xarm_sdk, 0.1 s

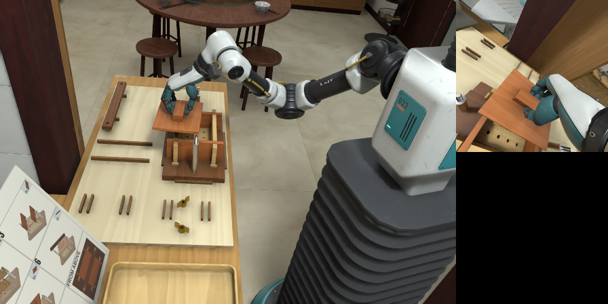R 488 -392 161, 2 3 -100, 96 -27 1, 25, tips 16 28 123, 20 68 125, 4 68 125, -13 68 121, -27 67 109. Base. Camera 691 522 777, -29 -72 -63, -95 30 10
arm.set_servo_cartesian([487.6, -391.9, 160.7, 179.4, -1.9, 74.1])
arm.set_gripper_position(223)
arm.move_thumb(16.0, 28.2, 123.5)
arm.move_index(20.3, 68.5, 124.8)
arm.move_middle(3.6, 68.3, 125.0)
arm.move_ring(-12.7, 67.7, 121.4)
arm.move_little(-27.3, 66.5, 109.1)
base.move(0.0, 0.0, 0.0)

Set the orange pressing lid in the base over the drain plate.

arm.set_servo_cartesian([446.5, -381.9, 160.0, 179.8, -2.5, 74.4])
arm.set_gripper_position(94)
arm.move_thumb(16.0, 43.1, 119.3)
arm.move_index(20.1, 59.7, 122.7)
arm.move_middle(3.9, 64.0, 123.7)
arm.move_ring(-12.4, 65.7, 121.4)
arm.move_little(-27.3, 66.8, 109.0)
base.move(0.1, 0.0, 0.0)
